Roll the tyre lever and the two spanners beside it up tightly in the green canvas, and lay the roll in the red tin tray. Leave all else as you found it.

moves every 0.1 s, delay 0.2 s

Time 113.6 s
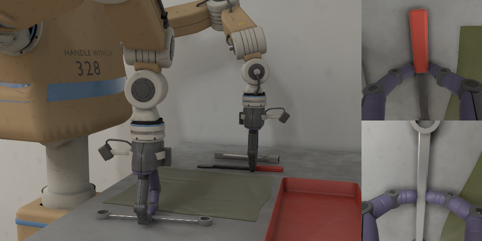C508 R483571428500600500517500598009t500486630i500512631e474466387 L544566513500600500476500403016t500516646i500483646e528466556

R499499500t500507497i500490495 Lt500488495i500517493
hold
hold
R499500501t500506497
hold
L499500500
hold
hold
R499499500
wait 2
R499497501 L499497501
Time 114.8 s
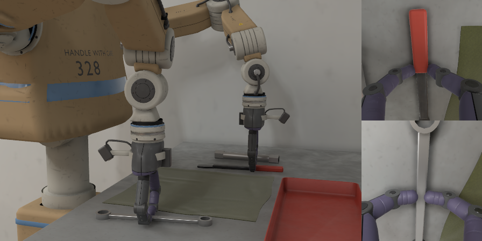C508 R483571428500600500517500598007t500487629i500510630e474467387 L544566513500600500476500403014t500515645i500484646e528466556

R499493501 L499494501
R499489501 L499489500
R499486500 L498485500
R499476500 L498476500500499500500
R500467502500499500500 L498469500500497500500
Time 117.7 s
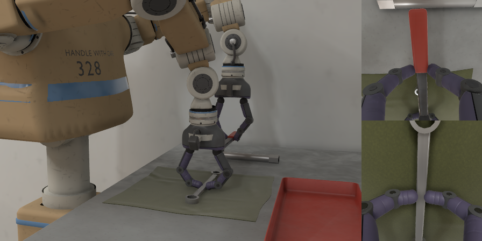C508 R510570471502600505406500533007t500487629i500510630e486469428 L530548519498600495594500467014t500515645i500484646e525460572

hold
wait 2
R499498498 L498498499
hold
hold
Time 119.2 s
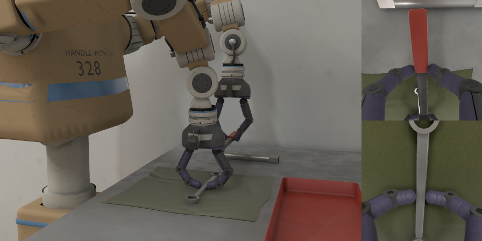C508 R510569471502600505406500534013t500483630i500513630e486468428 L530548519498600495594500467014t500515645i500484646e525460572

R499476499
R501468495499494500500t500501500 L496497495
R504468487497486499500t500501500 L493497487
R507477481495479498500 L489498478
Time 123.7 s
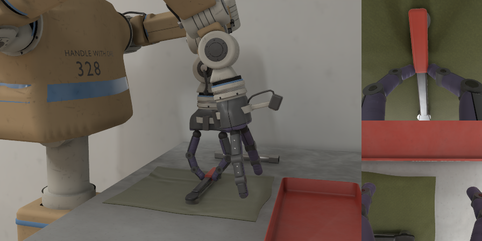C508 R529552433524597492466500406124t500429646i500570647e478452409 L514563480498600495594500467015t500515646i500484646e522471531

Rt500506500i500488500 L499493501t500505500i500495500
R499498501t500505500i500488500 L499482501t500511500i500490500
Rt500505500i500488500 L500471503500502500500t500509500i500492500e498479506
Rt500507500i500488500 L506468512500509501500
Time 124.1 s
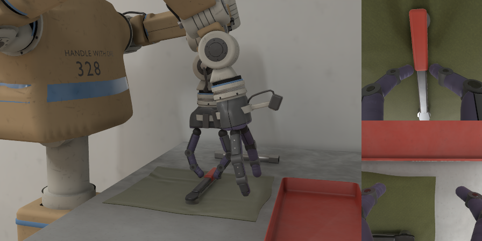C508 R529552433524597492466500406095t500442646i500554647e478452409 L514561480498600495594500467024t500520646i500480646e522470531

Rt500508500i500488500 L512471522499517501500
Rt500508500i500488500 L517483530499523502500
Rt500508500i500488500 L519494533499526502500
Rt500508500i500488500 L519498534499527502500
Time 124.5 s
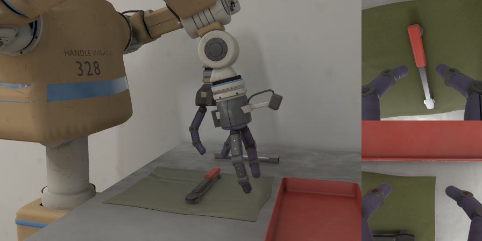C508 R529552433524597492466500406073t500451646i500540647e479452409 L517549486497600494587500451038t500528646i500473646e523461538

Rt500508500i500495500 L519498534500527502500
Rt500511500i500495500 L519499533500527502500
Rt500512500 L519499533499527502500
Rt500505500i500498500 L520499533499528502500
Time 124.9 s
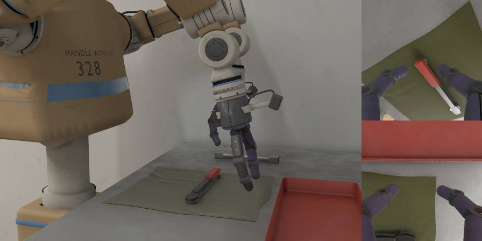C508 R529552433524597492466500406052t500461646i500529647e479452409 L526549501491600496561502421038t500528646i500473646e525459552

Rt500503499i500492498 L519499533500527502500e498493514
Rt500504500i500499500 L519499533500527502500
Rt500506499i500494499 L519498532499527501500
R499499499t500503500i500503501 L519498533499527501500
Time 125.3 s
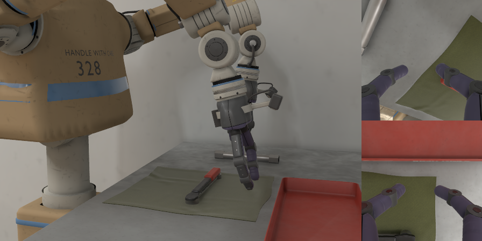C508 R529552433524597492466500406038t500469646i500524646e479452409 L535549515486599499525502403038t500528646i500473646e525457562

Rt500501500 L518498532499526502500e500502507
L516499528500524502500e501504504
L513499523500520501500
L510498518500515500500
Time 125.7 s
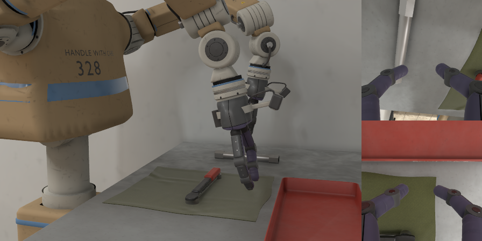C508 R529552433524597492466500406035t500473646i500525647e479452409 L543549529484599503486500401038t500528646i500473646e524455567

L507498513500512500500e502505501
L502499506
hold
L498499500
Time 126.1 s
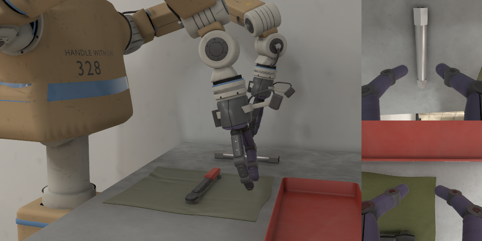C508 R529552433524597492466500406036t500473646i500526647e479452409 L548549537484599506465500406038t500528646i500473646e524456569

hold
L499498500500500500500
hold
hold
R498498499 L498499499
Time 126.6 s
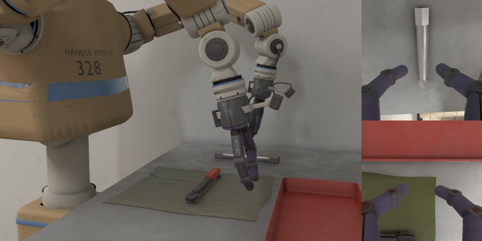C508 R529552433524597492466500406036t500473646i500526647e479452409 L548549537484598506465500406038t500528646i500473646e524456569

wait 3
L494512501500501500500
L491526502
L491531502500501500500
R499499499 L491530502e506524504
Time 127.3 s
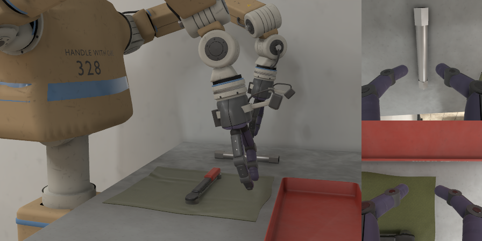C508 R529552433524597492466500406036t500473646i500526647e478452409 L547551537484598506465500406038t500528646i500473646e525458569

L492522501e505522503
L493515501500501499500
L496507500
hold
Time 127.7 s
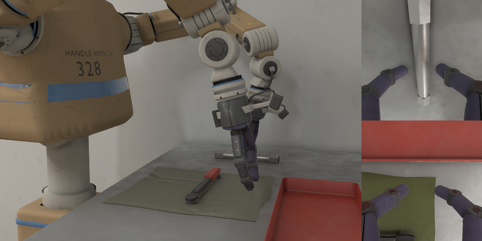C508 R529552433524597492466500406036t500473646i500526647e478452409 L544564538483598506464500407038t500528646i500473646e527467571

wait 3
Li500500501
L498498499
hold
L498499499
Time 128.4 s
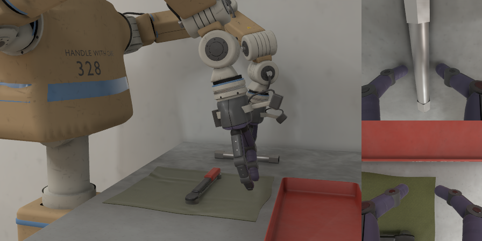C508 R529552433524597492466500406036t500473646i500526647e478452409 L543566538484599506463500407038t500528646i500473646e527468572

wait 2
Lt500496500i500506500
hold
Lt500496500
Lt500496500i500506499
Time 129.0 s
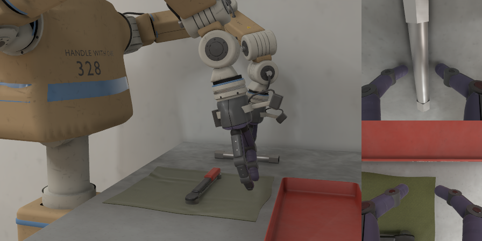C508 R529552433524597492466500406036t500473646i500526647e478452409 L543566538484599506463500407035t500526646i500474647e527468571

Lt500496501i500506500
Lt500496500
Lt500495500i500499500
Lt500499499i500502499
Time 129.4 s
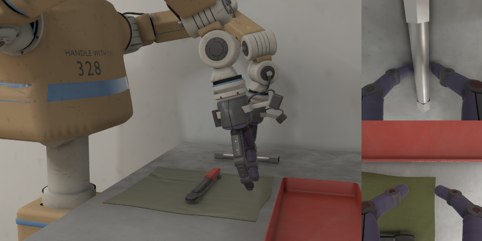C508 R529552433524597492466500406036t500473646i500526647e478452409 L543566538484599506463500407024t500521646i500480647e527468571

Lt500495498i500509497
L499499500t500491497i500517495
Lt500488496i500519493
hold
L498499500t500487495
L498500500t500491497i500512496
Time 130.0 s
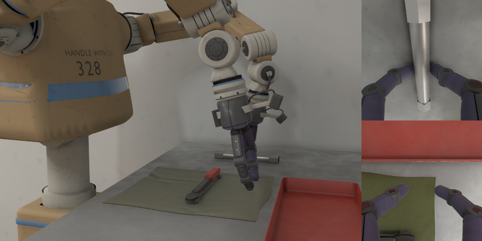C508 R529552433524597492466500406036t500473646i500526647e478452409 L543566538484599506463500407020t500519646i500483646e527468571

Lt500495499i500507498
Lt500494498i500508497
Lt500493498i500510497
Lt500492497i500513496
Lt500490497i500515495
Lt500489496i500516494
Lt500488495i500518493
L499498500
L499495500t500488496
L498491500t500490497i500515495
L498488499t500494498i500510497
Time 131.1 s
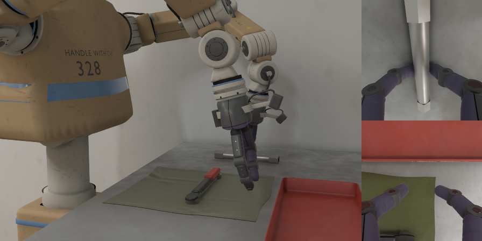C508 R529552433524597492466500406036t500473646i500526647e478452409 L543566538484599506463500407020t500518646i500482646e527468572

L498481499t500495499i500508498
L498469499t500494498i500509497
L497465492500495500500t500493497i500511496
L493469480500487501500t500491497i500513496
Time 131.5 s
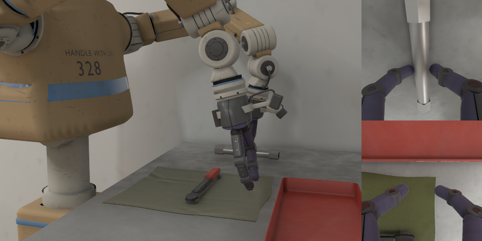C508 R529552433524597492466500406036t500473646i500526647e478452409 L543561538484599506463500407021t500519646i500482647e527465572

L490478470500480501500t500490497i500515495
L488490466500477500500t500489496i500516494
L488499465501477500500t500488495i500518493
L488501464500477500500
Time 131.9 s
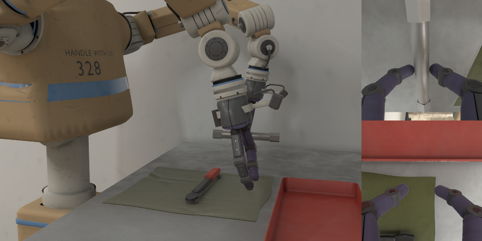C508 R529552433524597492466500406036t500473646i500526647e478452409 L541549530483599503479499402020t500519646i500482646e525460570

L487501464500476500500e502503480
L487501464500475500500e501501480
L487501464500476500500e501504479
L488501464499476500500e501507480
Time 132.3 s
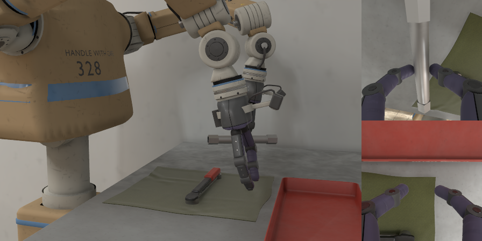C508 R529552433524597492466500406036t500473646i500526647e478452409 L537550515483599498514500401019t500519646i500482646e527462563

L488501465499476500500
L488500465500476500500
L488501465500476500500
L487501465499476499500
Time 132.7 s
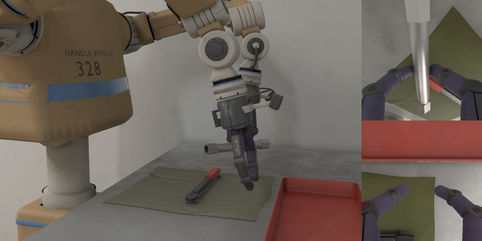C508 R529552433524597492466500406036t500473646i500526647e478452409 L532551499485598492548500412019t500519646i500482646e527464554

L487501465499476500500
L488500465500476500500
L488502465500476500500
L487505465500476500500
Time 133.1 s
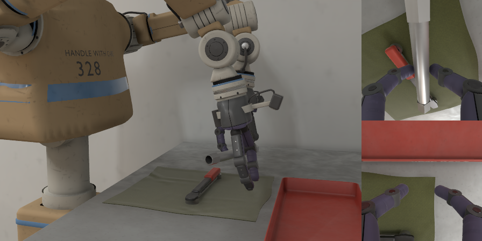C508 R529552433524597492466500406036t500473646i500526647e478452409 L527552484489598487576500435019t500519646i500482646e526468544

L489513472500481500500
L493524484499489499500
L498527495499495499500
L499521500
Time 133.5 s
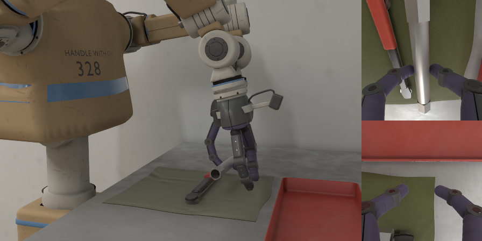C508 R529552433524597492466500406036t500473646i500526647e478452409 L523556469493599485593501463019t500519646i500482646e523473531

L499512501
hold
L499499501
hold
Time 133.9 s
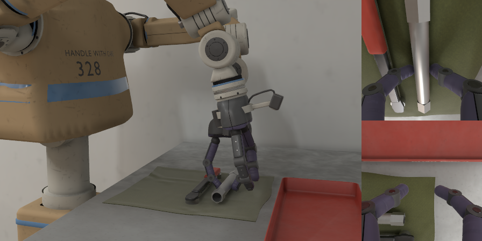C508 R529552433524597492466500406036t500473646i500526647e478452409 L522565467494599484594500467019t500519646i500482646e523479529

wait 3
L499498502
hold
L499498502
hold
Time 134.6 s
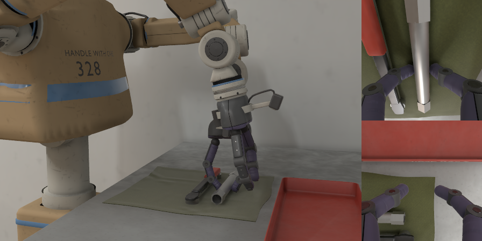C508 R529552433524597492466500406036t500473646i500526647e478452409 L522566468494599484594500467019t500519646i500482646e523479530

hold
Lt500491497i500514495
Lt500497499i500505499
L499497501t500501500i500499500
L499493501t500503500i500497500
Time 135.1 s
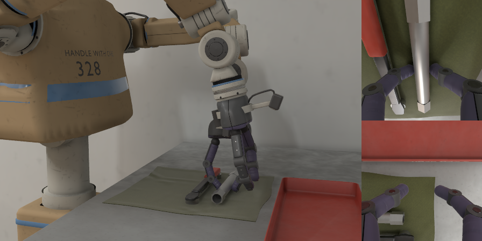C508 R529552433524597492466500406036t500473646i500526647e478452409 L522566468494599484594500467020t500519646i500482646e523479530

L499481501500501500500t500505500i500495500
L500471502500503499500t500506500i500493500
L505470505502510497500
L510474509503518495500
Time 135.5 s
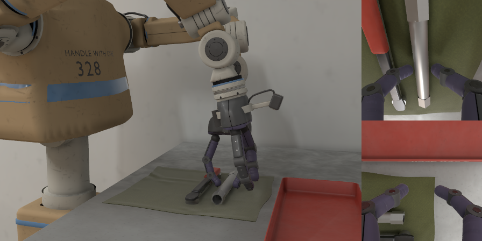C508 R529552433524597492466500406036t500473646i500526647e478452409 L522562468494599484594500466026t500522646i500479647e523477530

L512485511503523494500
L514494513504525493500
L514498514504526493500
L514499513503525493500
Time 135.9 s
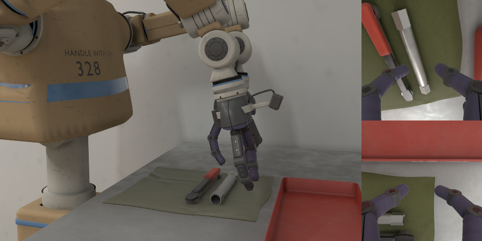C508 R529552433524597492466500406036t500473646i500526647e478452409 L526552471498599488584495445036t500526646i500474647e522468531

L514499513503526492500
L514499513504526492500
L514499513504526492500e498490503
L514499513503526492500e499490505
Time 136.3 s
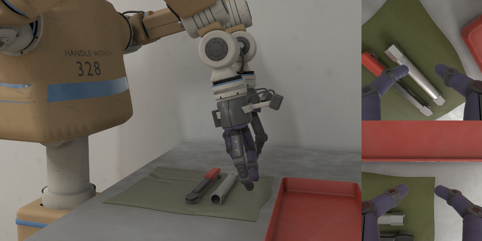C508 R529552433524597492466500406036t500473646i500526647e478452409 L533552476505600492556491417036t500526646i500474647e521464532

L514499514503526493500
L514499514504526493500
L514499513503525492500
L513499513503525492500
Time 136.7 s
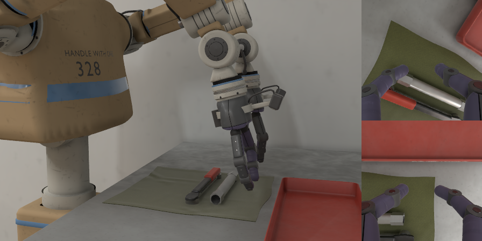C508 R529552433524597492466500406036t500473646i500526647e478452409 L540552482513599494519492402036t500526646i500474647e521460535

L512498512503523493500
L510498510503519495500
L507499507502514496500
L505499505501510497500
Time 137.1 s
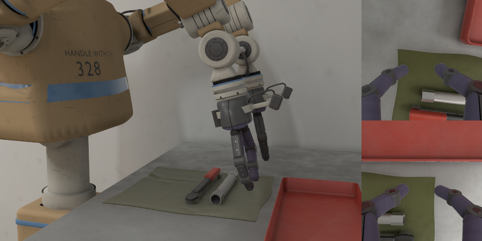C508 R529552433524597492466500406036t500473646i500526647e478452409 L547552487522597493482497402036t500526646i500474647e522457539

L502499503
L500499502500502499500
hold
L498498500
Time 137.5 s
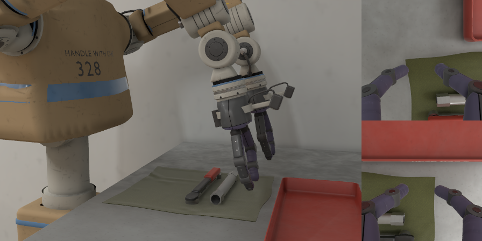C508 R529552433524597492466500406036t500473646i500526647e478452409 L549552489524597491467500406036t500526646i500474647e522456542

R499501501 L498500500
R499510502e506513499 L497510500
R499520502e509522498 L497521500
R499525502e510525501 L497525500
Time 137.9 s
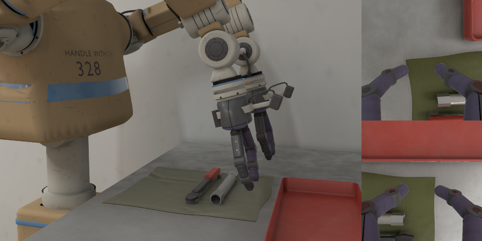C508 R529553433524597492466500406036t500473646i500526647e478452409 L549552489525596491466500406036t500526646i500474647e522456542

R499525503e508521503 L496524500
R499518503e506517503 L496518500
R498512502 L497513501
R499505501
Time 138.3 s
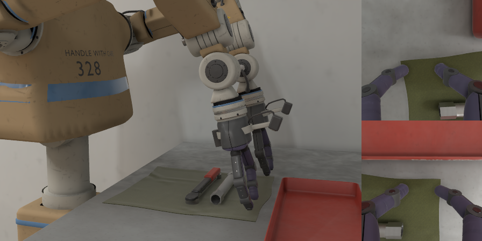C508 R529563434524597492466500406036t500473646i500526647e482461409 L548563489525597491466500406036t500526646i500474647e524463540

L498501500
hold
hold
R499501500
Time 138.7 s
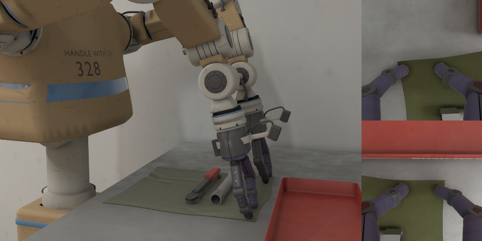C508 R529566434524597491466500406036t500473646i500526647e483464409 L548566489525596491466500406036t500526646i500474646e524465539

hold
Lt500501500
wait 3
R499500501t500505500i500495500 Lt500496500i500504500
R499501502 L498501498
R500501503t500505500 L497501497t500496500
R500501503t500505500i500496500 L497501497t500496500i500504500
R499500503t500505500i500496500 L497501497t500496500i500504500
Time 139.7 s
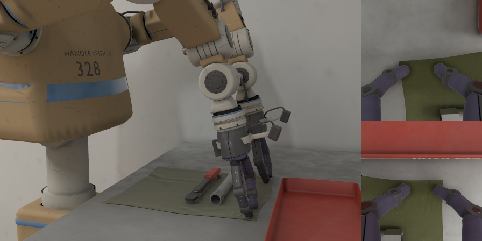C508 R530566435524597492466500406030t500476646i500523646e483464410 L548566489525596491466500406031t500524646i500476646e524466538

R499500503t500505500i500496500 L497501497t500496501
R500501503t500505500i500496500 L498501497t500496501i500503501
R500501503t500505500i500496500 L498501498t500496501i500503501
R500501503t500504500 L498501498t500496501i500504501
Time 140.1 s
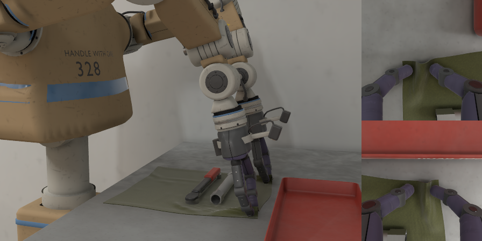C508 R530566436524597492466501406020t500482646i500519646e483464411 L547566487525596491466500406022t500518645i500480646e524466537

R500501502t500504501i500497501 L498501498t500495500i500504500
R499501502t500504501i500497501 L498502498t500495500i500505500
R499501502t500504501i500496501 L498502498t500495500i500505500
R499501502t500505500i500495500 L498501499t500495500
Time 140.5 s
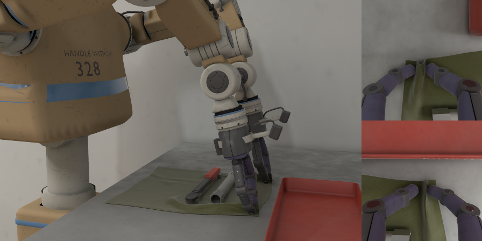C508 R531566437524597492466501406010t500488646i500515646e484464412 L547566486525596491466499406012t500513646i500484646e523466536

Rt500505500i500495500 Lt500496500i500504500
Rt500506500i500495500 Lt500495500i500504500
Rt500506500i500495500 Lt500495500i500504500
Rt500507499i500494499 L499502501t500495500i500505500
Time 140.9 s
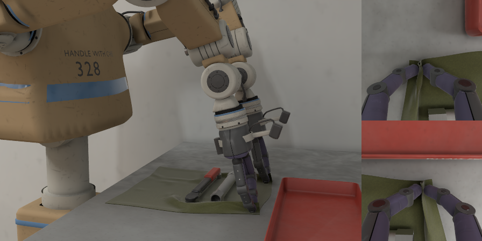C508 R531566439525597492466501406001t500492646i500510647e484464413 L546566485525596490466499406002t500507646i500489646e523466535

Rt500506497i500492497 Lt500499499i500506499
Rt500513494i500482492 Lt500495497i500507497
Rt500519490i500474486 Lt500488495i500516493
Rt500521489i500472485 Lt500482491i500523488
Lt500481491i500525487
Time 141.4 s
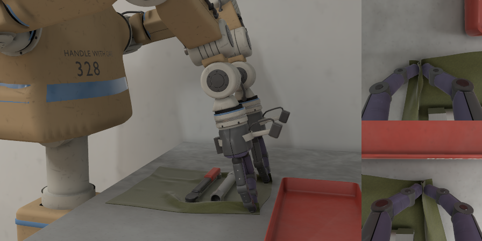C508 R531566439525597492466501406000t500493647i500510648e484464413 L546566485525596491466499406000t500507646i500490647e523466535

R499500499 L500500502
R498497499 L499497503
R492488501 L493488504
R484479505t500518491i500475487 L486479505t500484492i500523489
R476478508500500501500t500513494i500482492 L477479508501500501500t500488495i500516493
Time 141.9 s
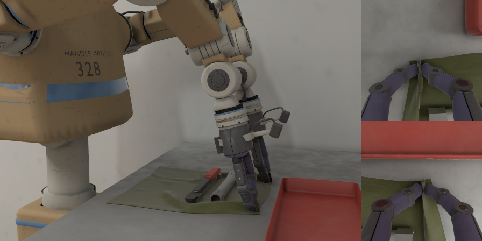C508 R531565438524597492466500406000t500494647i500510648e484464413 L546565485525597491466500406000t500506647i500490647e523466535

R470483510500500502500t500512495i500484493 L471483511501500502500t500490496i500513495
R467489512501500503500t500514493i500481491 L469489511501500503500i500515494
R467494512501500504500t500516492i500479490 L468494511502500504500t500488494i500517492
R466499512501500505500t500517491i500476488 L467499512502500504500t500489495i500516493
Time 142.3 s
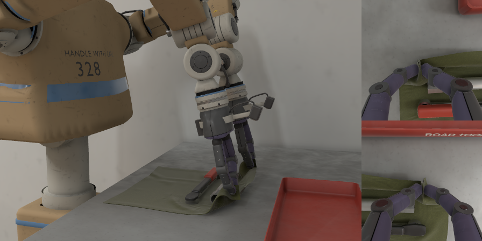C508 R520557442523597492467500406000t500494647i500510648e481457411 L536558489523597491466500406000t500506647i500489647e522459539

R466503512501500505500t500516492i500478489 L467503512502500505500t500490495i500514494
R466505512502500505500t500511495i500485494 L468505512502500505500
R469506511502500505500e502502503 L471506510502500505500
R475508508 L477508508
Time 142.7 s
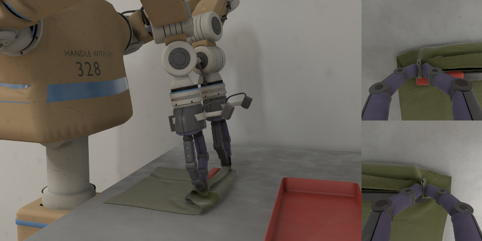C508 R506558447517598494467500406000t500494647i500510648e480455411 L522558494517598494466500406000t500506647i500489647e522457540

R483509506 L484509506
R491506504500500501500 L491507504i500515494
R496501501 Lt500488495i500517493
L499505501t500487494i500520491
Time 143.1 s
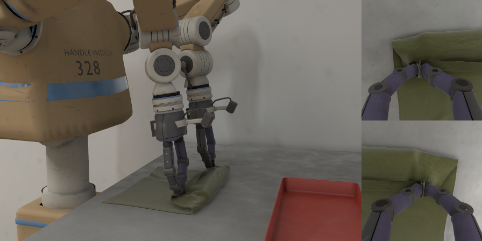C508 R497561450513599495467500406000t500494647i500510648e482457413 L514560497514599495466500406000t500505646i500489647e522459539

Lt500485493i500522490
Lt500484492i500524488
L499505501501500501500t500482491i500526487
R500500501
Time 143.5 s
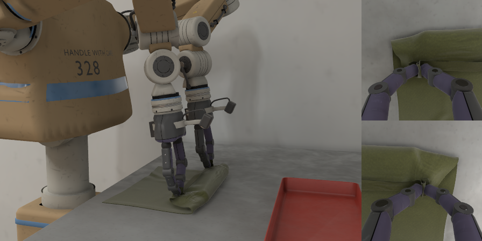C508 R496562450513599495467500406000t500494647i500510648e482457413 L514560497514599495466500406000t500505646i500489647e522459539

hold
hold
Rt500513494i500482492
Rt500512494i500483492 L500504501t500484492i500524488
R499498501t500501497i500494496 L500501501t500497496i500512494
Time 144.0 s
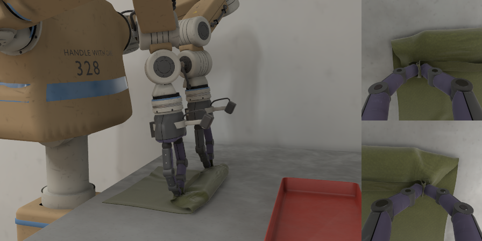C508 R496562451513599495467500406000t500494647i500510648e482457413 L514560497514599495466500406000t500505646i500489647e522459539

R499497501t500487499i500509499 L499499501t500513500i500494499
R498496501t500481499i500516499 L498497501t500521500i500485500
R493493502501500502500t500481500i500517500 L494494502500500502500t500521500i500481501
R485489504503500507500t500490500 L485489505502500508500t500511500i500488501e499492507
